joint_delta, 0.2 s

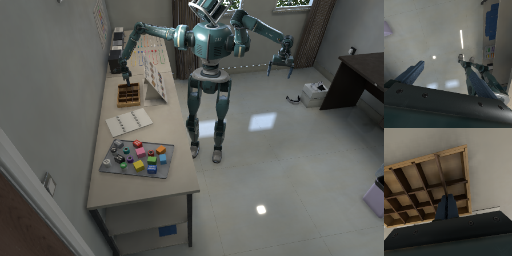R joints 36 101 -100 75 -48 40 16, 131 -674 863, -2 6 -100, -91 -41 0, 3. L joints 140 -10 110 108 43 72 99, 313 475 1216, 0 0 -100, 0 -100 0, 110. Torso joints 498. Base. Camera 1710 268 1984, -71 -17 -68, -24 97 0

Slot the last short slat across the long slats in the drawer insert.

R496501502507491489514497
